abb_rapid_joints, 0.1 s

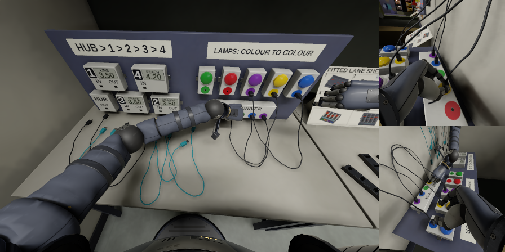R joints 86 101 -72 105 131 -58 -105, 465 -455 1065, 74 -6 -67, 7 100 0, 18, tips 15 24 124, 15 70 125, 6 43 74, -10 40 66, -22 39 59. L joints 66 -1 -75 76 42 -44 -34, 597 -213 885, 72 -11 -68, 14 99 -1, 2, tips 20 -34 123, 17 -58 125, 7 -45 63, -10 -43 56, -22 -42 51. Torso joints 621. Base. Head 0 48. Camera 123 0 1331, 67 0 -74, 0 -100 0
T_ROB_R: MoveAbsJ [86.3,101.0,-72.0,104.9,130.9,-58.0,-104.7], vmax, fine, tool0;
T_ROB_R: g_MoveTo 17.8;
T_ROB_R: Set_thumb [15.1,23.7,123.9];
T_ROB_R: Set_index [14.9,69.9,125.2];
T_ROB_R: Set_middle [6.3,43.1,73.5];
T_ROB_R: Set_ring [-10.1,39.9,66.2];
T_ROB_R: Set_little [-21.7,39.4,59.3];
T_ROB_L: MoveAbsJ [66.4,-1.2,-75.4,75.8,41.7,-44.0,-34.2], vmax, fine, tool0;
T_ROB_L: g_MoveTo 2.4;
T_ROB_L: Set_thumb [19.9,-33.9,123.4];
T_ROB_L: Set_index [16.6,-58.0,125.2];
T_ROB_L: Set_middle [6.6,-44.5,63.0];
T_ROB_L: Set_ring [-9.9,-43.0,55.9];
T_ROB_L: Set_little [-21.8,-41.8,51.2];
Set_torso [621.0];
Set_base [0.0,0.0,0.0];
Set_head [0.0,48.0];

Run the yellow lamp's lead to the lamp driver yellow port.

T_ROB_R: MoveAbsJ [86.2,100.4,-72.1,104.5,130.7,-57.9,-104.6], vmax, fine, tool0;
T_ROB_R: g_MoveTo 17.3;
T_ROB_R: Set_thumb [15.3,24.0,123.9];
T_ROB_R: Set_index [14.8,69.5,125.1];
T_ROB_R: Set_middle [6.0,43.0,73.4];
T_ROB_R: Set_ring [-10.1,39.8,66.2];
T_ROB_R: Set_little [-21.4,39.4,59.0];
T_ROB_L: MoveAbsJ [66.2,-1.3,-75.2,75.0,40.5,-43.8,-33.9], vmax, fine, tool0;
T_ROB_L: g_MoveTo 0.0;
T_ROB_L: Set_thumb [20.1,-67.1,107.4];
T_ROB_L: Set_index [23.2,-23.3,105.3];
T_ROB_L: Set_middle [6.6,-44.1,63.3];
T_ROB_L: Set_ring [-10.4,-42.7,55.9];
T_ROB_L: Set_little [-21.2,-41.0,51.5];
